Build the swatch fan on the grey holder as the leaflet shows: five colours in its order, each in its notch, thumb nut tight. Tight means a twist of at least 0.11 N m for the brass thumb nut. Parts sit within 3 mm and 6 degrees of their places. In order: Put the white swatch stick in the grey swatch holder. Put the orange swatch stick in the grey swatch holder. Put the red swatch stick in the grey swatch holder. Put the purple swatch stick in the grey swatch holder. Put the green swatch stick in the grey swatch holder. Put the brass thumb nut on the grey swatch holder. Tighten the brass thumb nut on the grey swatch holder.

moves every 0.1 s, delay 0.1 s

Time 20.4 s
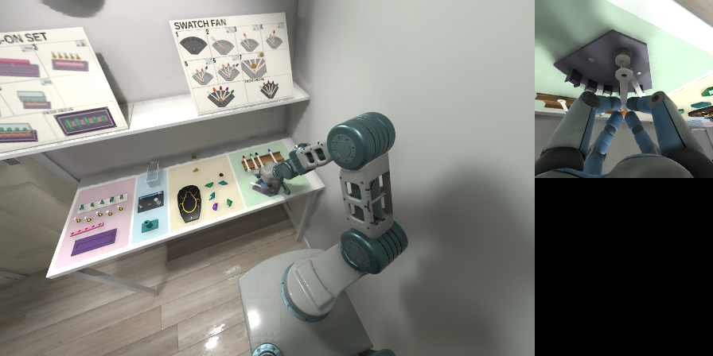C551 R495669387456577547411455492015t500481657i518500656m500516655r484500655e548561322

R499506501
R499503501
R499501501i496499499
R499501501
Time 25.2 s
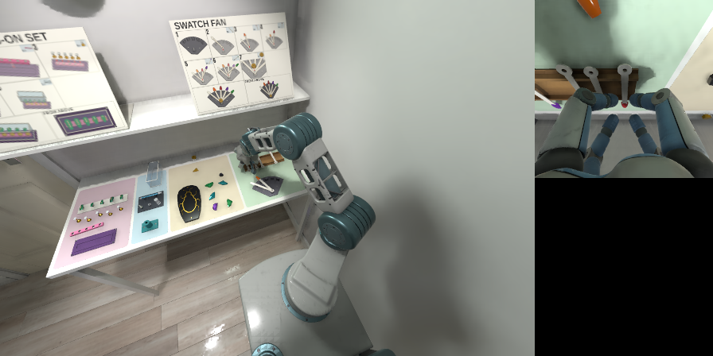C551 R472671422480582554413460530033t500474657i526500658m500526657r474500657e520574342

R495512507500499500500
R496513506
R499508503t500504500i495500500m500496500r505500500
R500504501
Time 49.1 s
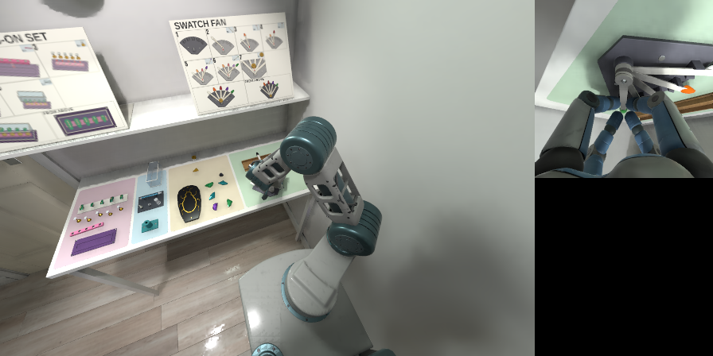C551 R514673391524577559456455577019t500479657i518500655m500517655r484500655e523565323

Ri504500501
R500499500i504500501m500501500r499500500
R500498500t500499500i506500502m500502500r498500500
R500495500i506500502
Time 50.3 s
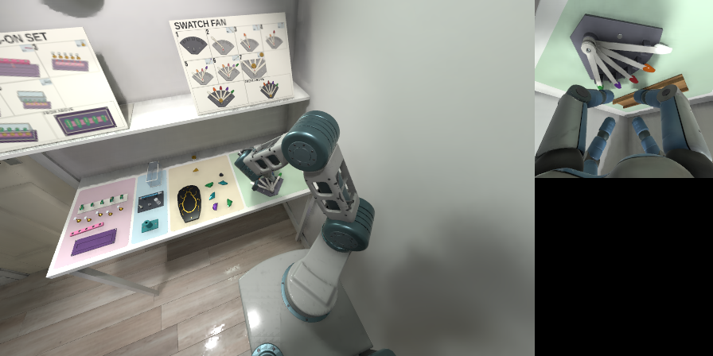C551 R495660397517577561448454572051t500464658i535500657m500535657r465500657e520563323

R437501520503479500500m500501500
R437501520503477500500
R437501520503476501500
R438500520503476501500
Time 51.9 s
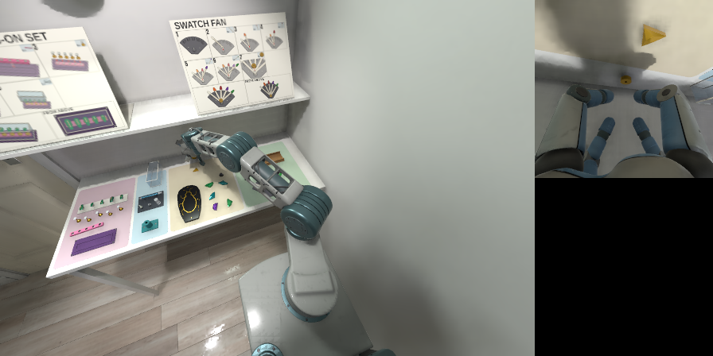C551 R399664432459571557413451499052t500464658i535500657m500536657r464500658e477597350

R498502504
hold
hold
hold
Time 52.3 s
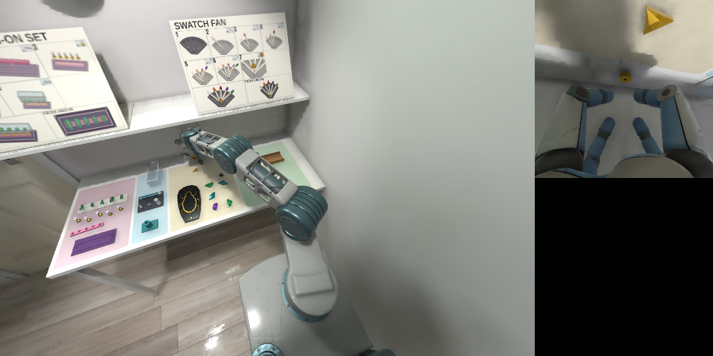C551 R397664433459571557413450499052t500464658i535500657m500536657r464500658e476598350

R498508503
R495516505
R494521504
R496519502t500501500m500499500r501500500
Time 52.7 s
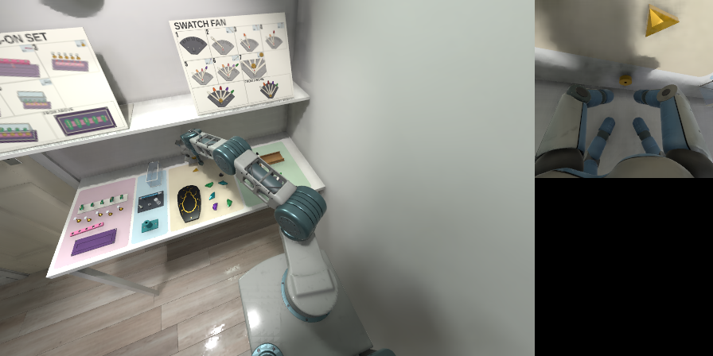C551 R396669435459571557413450499052t500464658i535500657m500536657r464500658e473602351

R499515501
R500513501t500504500i496500500m500496500r504500500
R501509500t500503499i495500499m500496499r505500498
R501505500t500503500i497500500m500497500r503500500
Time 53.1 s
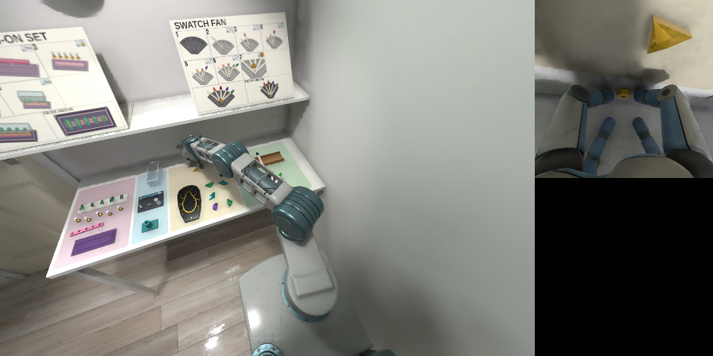C551 R395675435459571557413450499047t500467657i533500657m500534657r466500658e472605352

R500504500t500502499i498500499m500497499r504500499
Rt500504499i494500498m500493498r508500498
Rt500504499i493500498m500492497r509500497
hold
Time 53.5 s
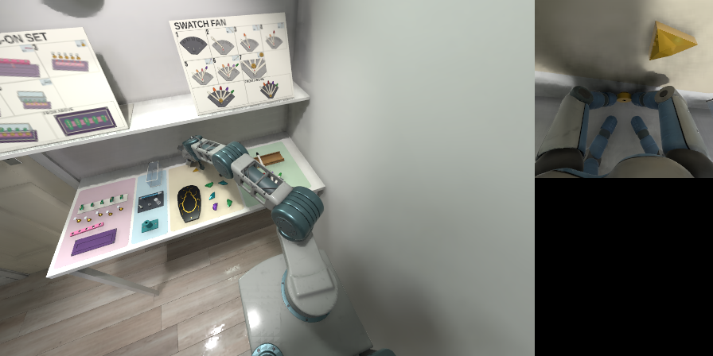C551 R395676435459571557413450499040t500471656i529500656m500530656r471500656e472606352

Rt500503500i495500499m500495499r504500499
R500501500
Rt500503499r502500500
R500501500t500503499i494500498m500498500r502500500
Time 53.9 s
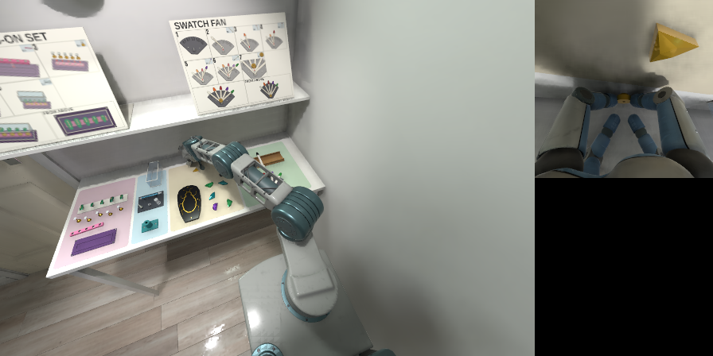C551 R395676435459571557413450499030t500474656i527500656m500522654r478500654e472606352

hold
Rt500503499
hold
hold
R501490498
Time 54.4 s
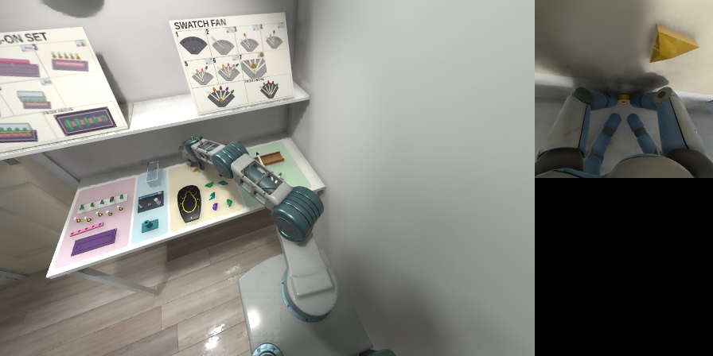C551 R395676435459571557413450499028t500474656i526500656m500521654r480500654e472606352

R504478494
R514469483i495500498m500501500
R526469472t500501500i498500500m500504501r497500501e531461484
R538476463i499500500r496500501
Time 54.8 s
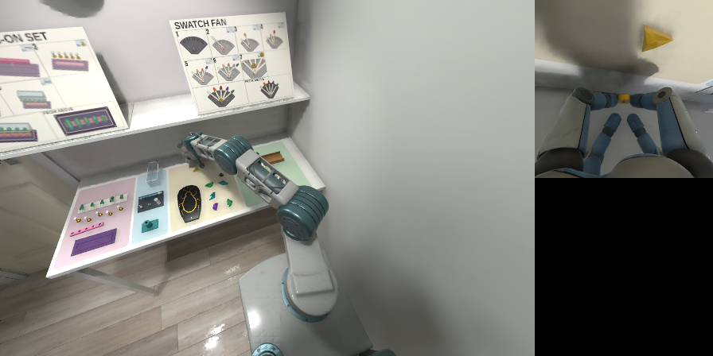C551 R401666428459570558413450499029t500473656i526500656m500522654r480500654e480594348

R548484458i498500500r497500501
R554491456i496500498m500500501r499500500
R556494456t500503499i495500498m500498500r502500500
R558496459i494500498m500497499r503500499
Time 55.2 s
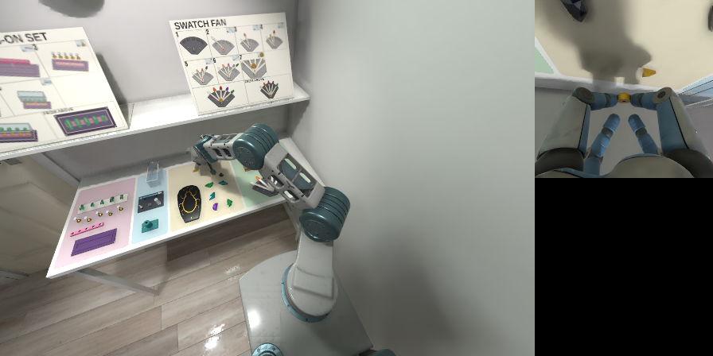C551 R422661410458570558414450499032t500473656i527500656m500524655r477500655e499577337

R559497462t500504499i494500498m500497499r503500499
R561499464
R562500465t500505498i494500498m500498499r502500499
R563500467
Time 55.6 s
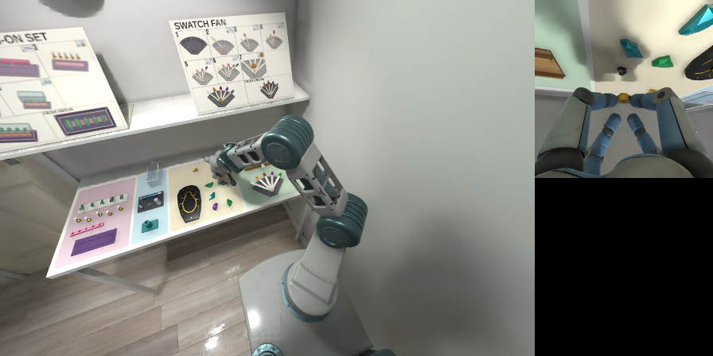C551 R448660395458570558414450499028t500474656i526500656m500521654r480500654e517566326

R564500469e546482474
R565501472
R566501474
R567502477
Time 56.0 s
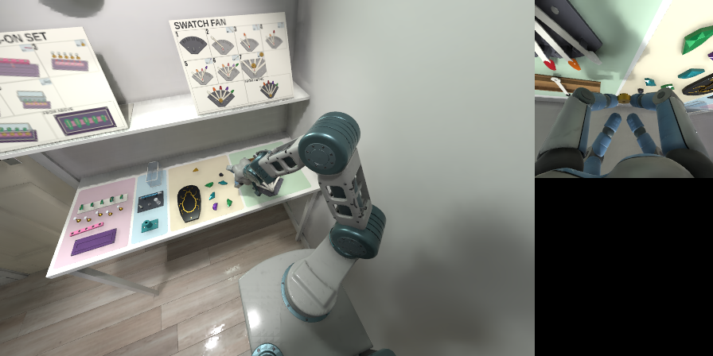C551 R475660383458570558414450499027t500474656i526500656m500520654r481500654e536558316

R567503482
R561506487e536495483
R551510492e529500487
R535513495t500503500i494500498m500501501r499500501e517506495
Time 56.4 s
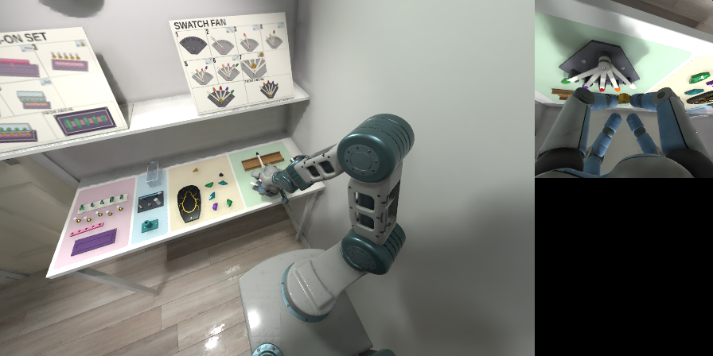C551 R498662377459570558413450499027t500474656i526500656m500520654r481500654e549556309

R520515498t500501500i497500499m500504502r496500502e506508504
R508511499t500501500i498500499e501504504
R503504500
hold
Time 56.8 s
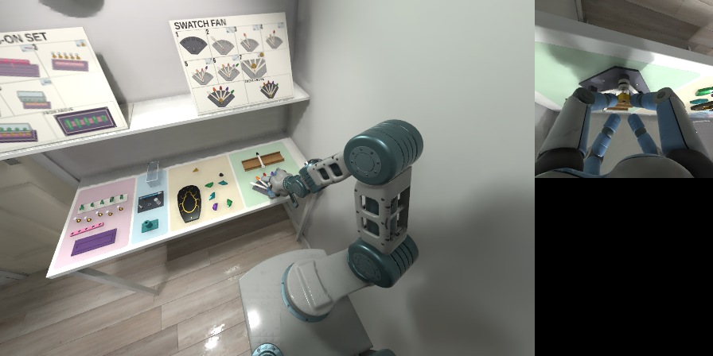C551 R506667376459571557413450499031t500473657i527500656m500524656r478500655e553558309

hold
R501502499
R502504498
R501504499
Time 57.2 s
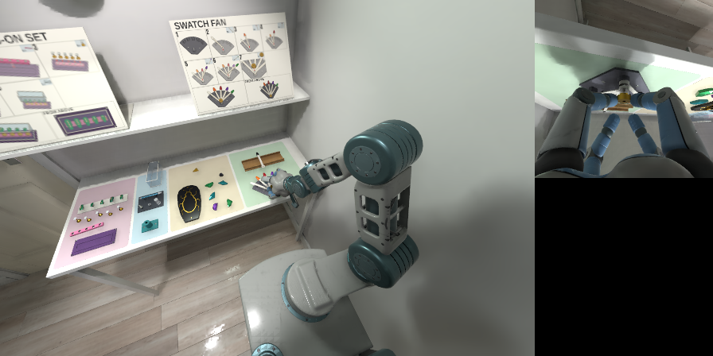C551 R506667376459571557413450499031t500473657i527500656m500524656r477500656e553558310

R500504500
hold
R500502501
R499502501
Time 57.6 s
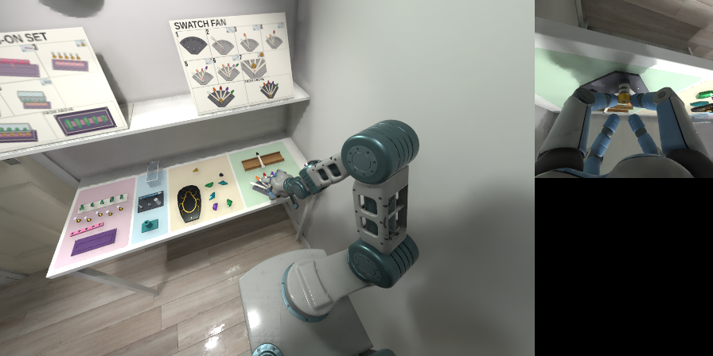C551 R506668376459571557413450499031t500473657i527500656m500524656r477500656e552559311

R499502502
hold
R500502500t500503499i496500499m500498499r501500499
Ri495500499r502500499
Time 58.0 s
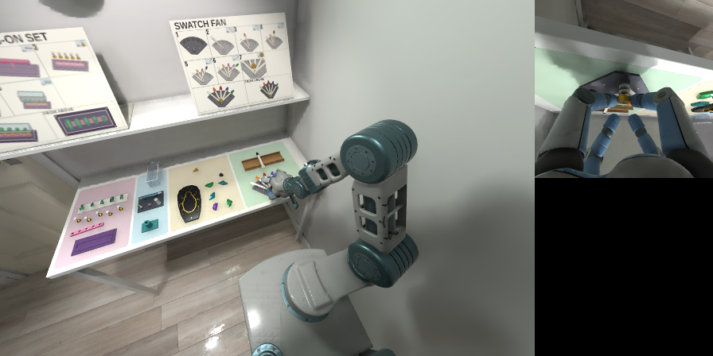C551 R506669376459571557413450499031t500474657i526500656m500524656r477500655e552559311

R500503500t500504499i494500499m500497499r503500499
Ri494500498m500497499r503500499
hold
hold
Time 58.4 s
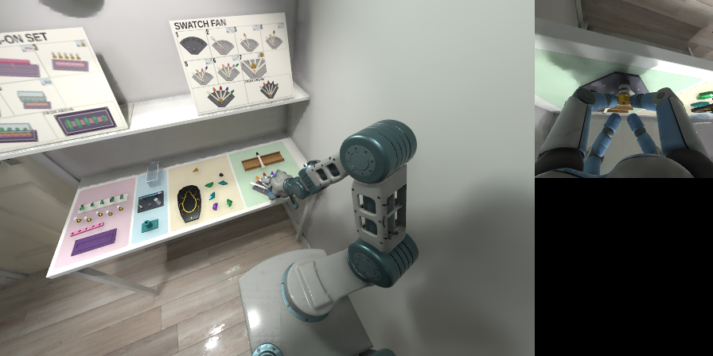C551 R506669376459571557413450499027t500474657i525500656m500521654r480500654e552559311

R500499500t500504498
R500497501
R499497502
R498498503t500502499i497500499m500502501r498500501
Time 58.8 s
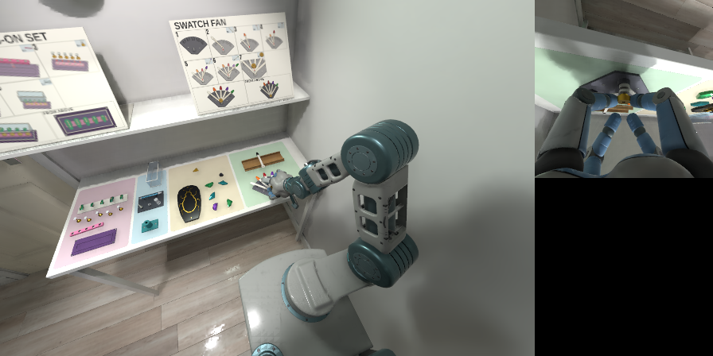C551 R506668376459571557413450499027t500474656i526500656m500520654r481500654e552558311

R499500502t500501500i499500500m500504502r496500502
R500502501
R499502501i498500499
Rm500501500
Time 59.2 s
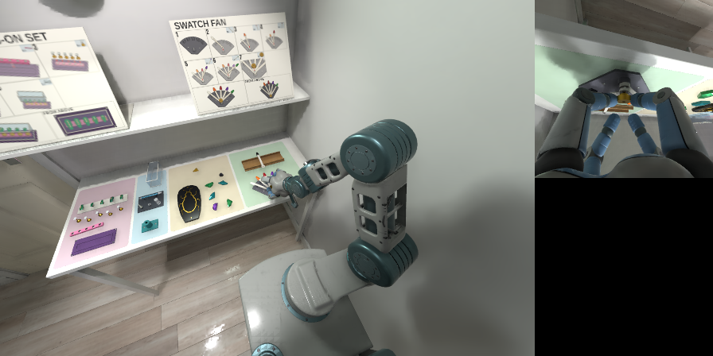C551 R505668377459571557413450499031t500473657i527500657m500524656r477500656e552559312

R499501501
hold
R500502500
hold
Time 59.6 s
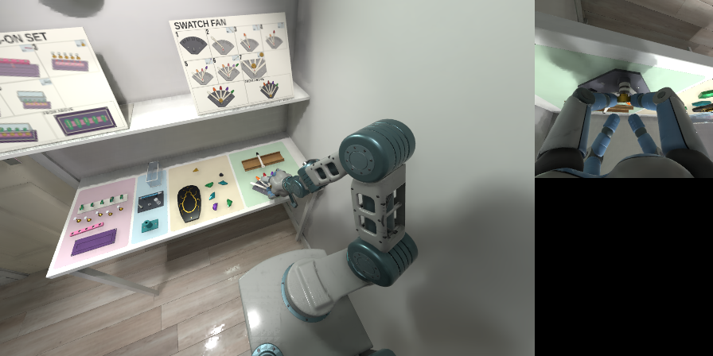C551 R505669377459571557413450499032t500473657i527500656m500524656r477500656e551559312

hold
R500501500
hold
hold
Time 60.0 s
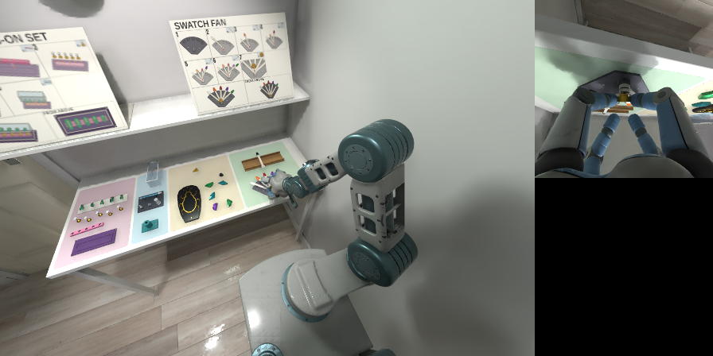C551 R505669377459571557413450499031t500473657i527500656m500524656r477500656e551559312

hold
R500500500
R501500499
R502500498
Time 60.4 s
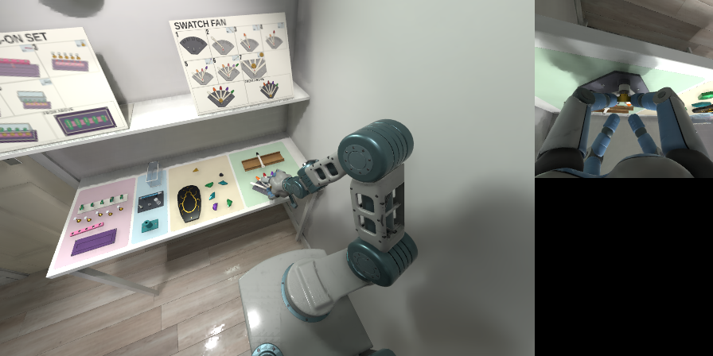C551 R505669377459571557413450499032t500473657i527500656m500524656r477500656e551559312

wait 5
R501500500
hold
hold
R501501500
hold
Rt500501500i499500500
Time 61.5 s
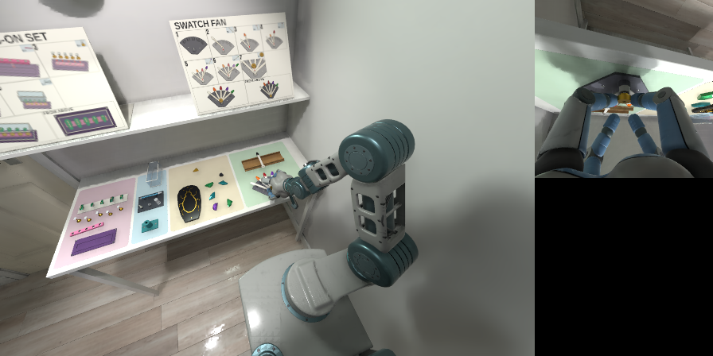C551 R506669376459571557413450499031t500474657i527500656m500524656r477500656e552559312

Rt500499500i501500500m500501500r499500500
Rt500496500i503500500m500504500r496500500
Rt500496500i504500500m500504500r496500500
hold
Ri502500500
Rm500501500r499500500
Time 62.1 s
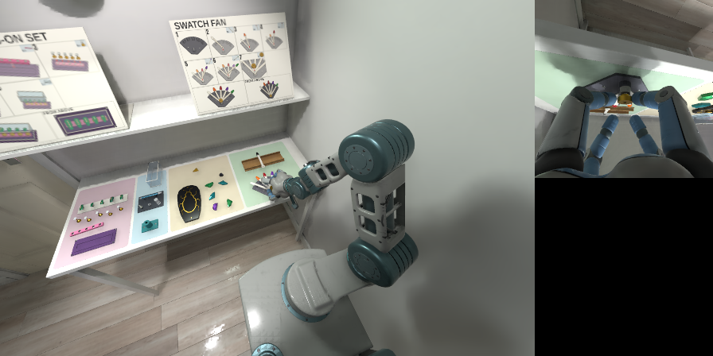C551 R506670376459571557413450499039t500470657i532500657m500528656r473500656e552559312

R499499500t500498500i501500500m500502500r496500500
R499498500m500504501r495500501
R499496500t500498500m500504501r495500501
R500494500
R500492500500498499500r499500501
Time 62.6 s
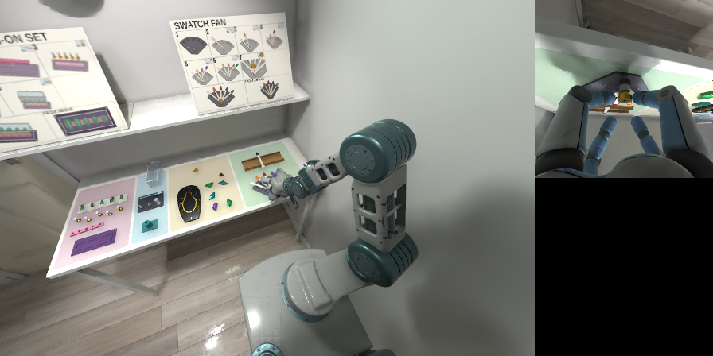C551 R506669376459571557413450499045t500467657i532500657m500531657r468500657e552559311

R500494500499493492500t500503499i496500499m500496499r505500499
R500496500498487485500t500501501i499500501m500500501r501500501
R499497500497481479500t500502500i497500500m500497500r503500499
R500498500496476475500t500498501i502500501m500502501r499500501
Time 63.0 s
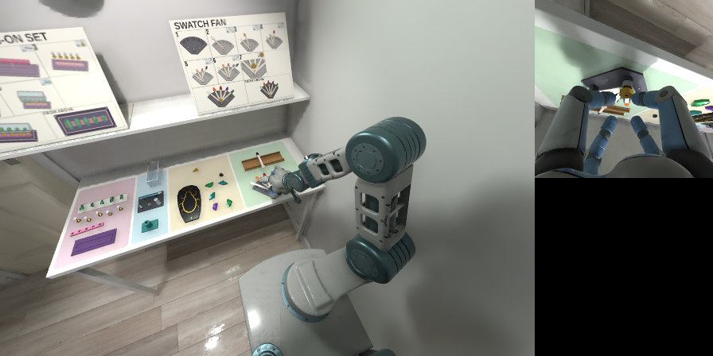C551 R506666376462577551408463488043t500469657i531500657m500531657r470500657e554557310

R500499500495471473500t500499500i501500500m500501500r499500500
R500501500493468474500t500500501i500500501m500501500r499500500
R500502500491467476500t500504499i494500499m500495499r505500499
R500503500489466477500t500503500i498500500m500498500r501500500
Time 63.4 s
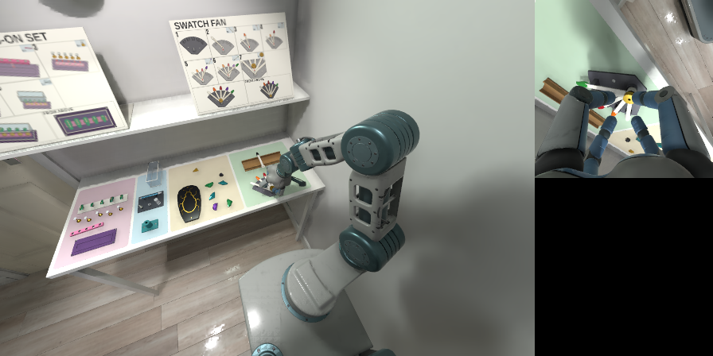C551 R507667376477592531414495450044t500468658i531500657m500531657r469500657e552555313

R499504501488466480500t500503499i496500499m500496499r505500499
R499505501488468483500t500500501i501500501m500501501r499500501
R500505500489472487500e483512522
R500505500490478491500
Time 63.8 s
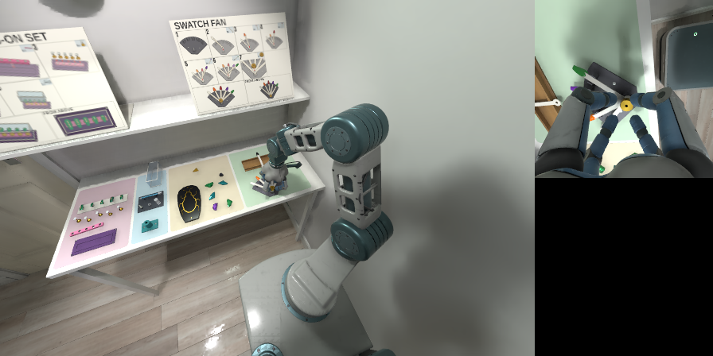C551 R507668375494600508447503415038t500471658i528500657m500528657r472500657e544558323

R501503500494487495500i501500500
Rr499500500
hold
R500500499
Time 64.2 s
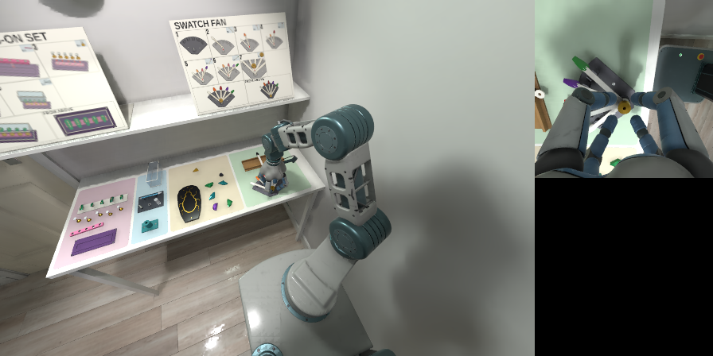C551 R507669375500600500462500408040t500471658i529500658m500529658r471500658e541561328

hold
R499501500t500503499i497500499m500497499r503500499
R499503500t500506497i492500497m500492497r508500497
R499505500t500502499i498500499m500498499r502500499
R500506499500501500500t500503499i496500499m500495499r504500499
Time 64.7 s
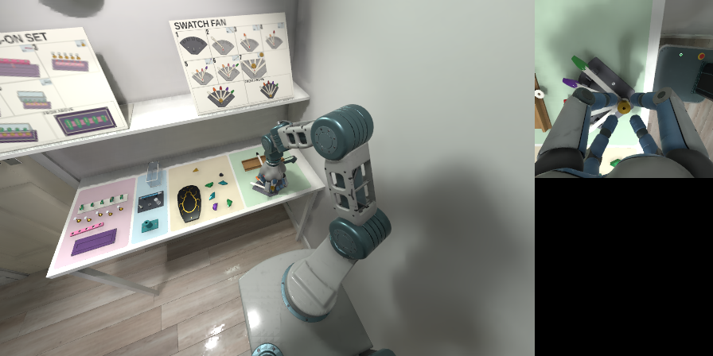C551 R507670375500600500461500408034t500473657i527500657m500527657r473500657e540561328

R500506499t500504499i494500498m500494498r506500498
R500505500i494500498r506500498
R500503500t500499502i502500502m500502502r498500502
R500502500500501500500t500498501i502500501m500501501r498500501
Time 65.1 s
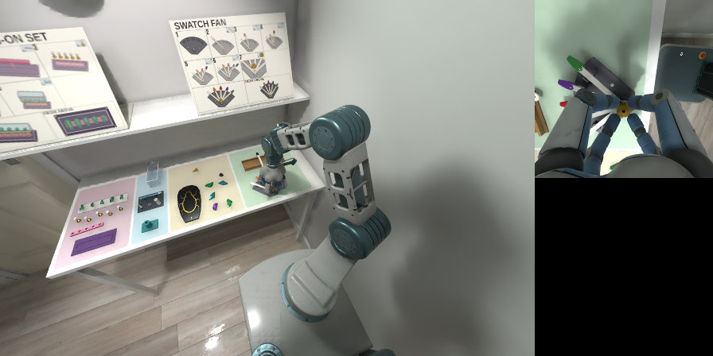C551 R507673374500600500461500408024t500478655i521500655m500521655r479500655e540562329

Rt500502499i497500499m500496499r503500499
Rt500498500i502500501m500503501r498500501
Rt500498502
Rt500497502m500505502
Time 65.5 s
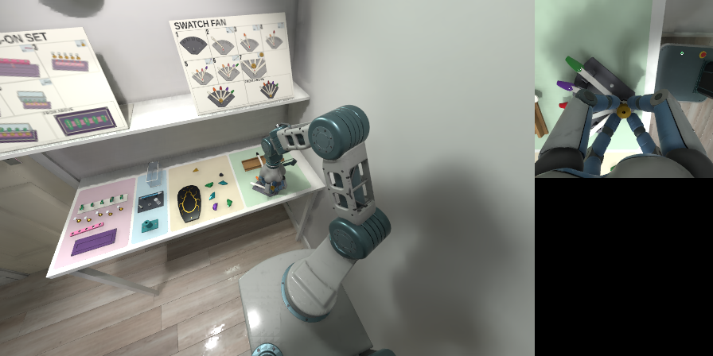C551 R507673374500600500460500408026t500477656i522500656m500522656r478500656e539562329

Ri502500501m500502501r498500501
hold
R500500500
R500499500500497500500
R500499500500482500500
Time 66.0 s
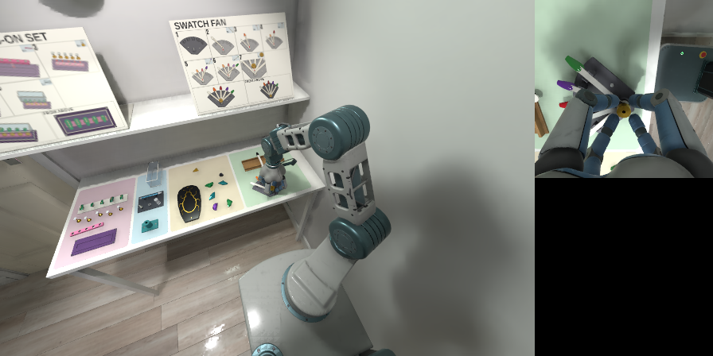C551 R507673374500600500460500408030t500476657i525500657m500525657r475500657e539562329

R500499500500465500500
R500499500500456500500
R500500500500458500500t500505500i496500500m500495500r504500500
R500500500500473500500
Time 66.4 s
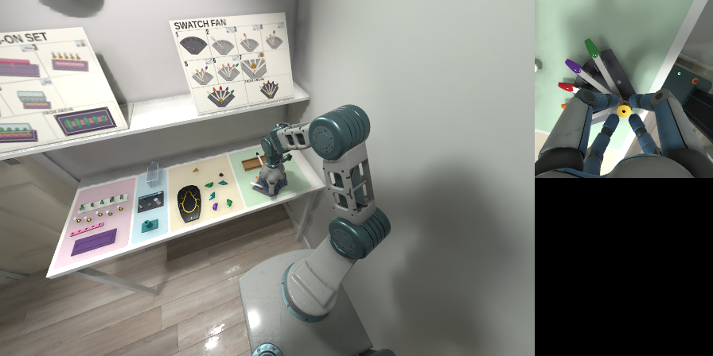C551 R507672374500600500509500400031t500475658i525500657m500525657r475500657e539561329

Rt500506500i496500500m500495500r505500500
Rt500506500i495500500m500495500r505500500
R500500500500505500500t500501499m500495500r504500500
R500500500500525500500t500503499i498500499m500498499r502500499
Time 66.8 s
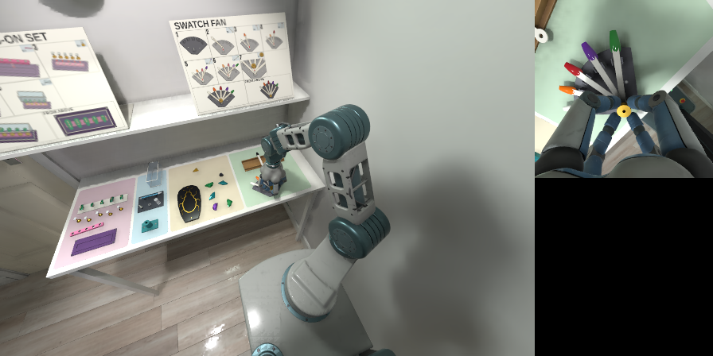C551 R507672374500600500525500403021t500480658i521500658m500520658r480500658e539561329

R500500500500546500500t500506497i494500497m500493496r506500497e501501499
R500500500500557500500t500509496i489500494m500489494r510500494
R501500500500559500500t500509496i488500494m500487494r511500495
R500500500500560500500m500488494r511500495
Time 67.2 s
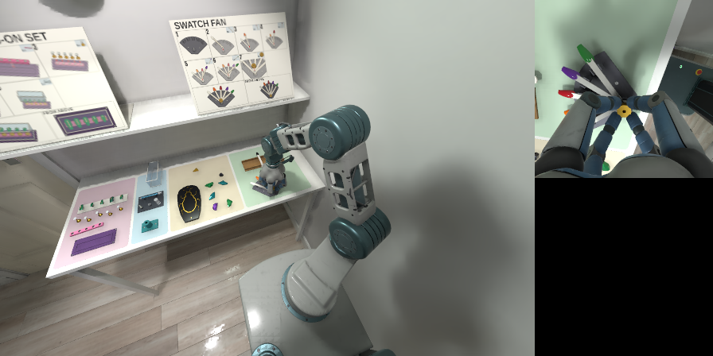C551 R507672375500600500470500405019t500481658i519500657m500519657r481500657e539561329

R500499500500560500500
R500499500500559500500e501501499
R500500500500559500500
R500499500500559500500
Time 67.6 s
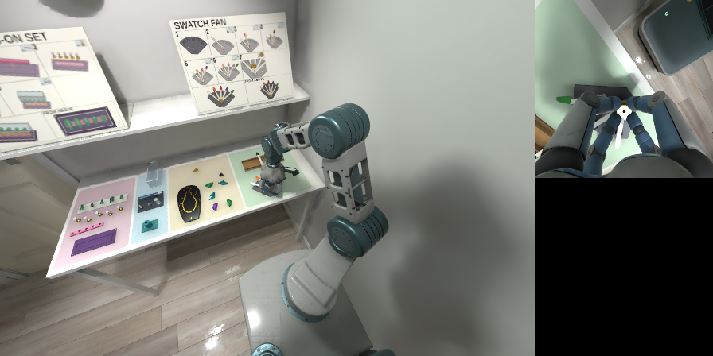C551 R507672374500600500404500472018t500482657i519500657m500519657r482500657e539561329

R500500500499560500500
R500500500500560500500
R500499500500559500500
R500499500500559500500
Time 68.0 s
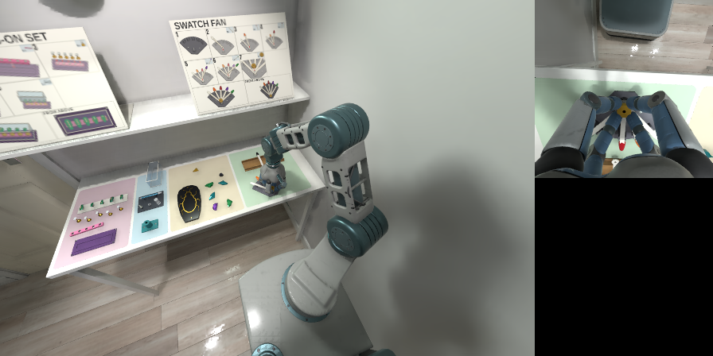C551 R507673374500600500417500555018t500482657i519500657m500519657r482500657e539561330

R500500500500559500500e501500499
R500499500500559500500
R500499500500559500500
R500500500500560500500
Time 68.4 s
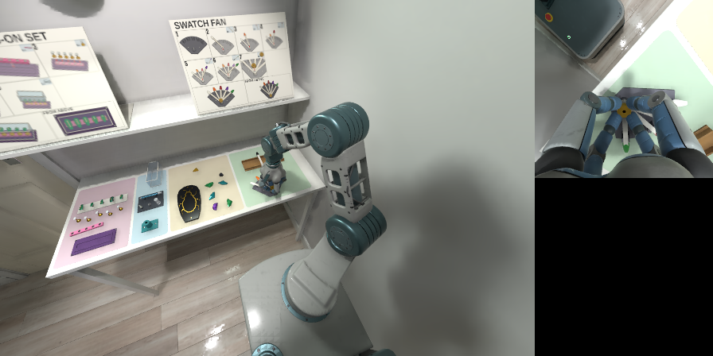C551 R507672375500600500477500597018t500482657i519500657m500519657r482500657e539560330

R500499500501560500500
R500499500501559500500e502502498
R500499501500559500500
R500499501500559501500
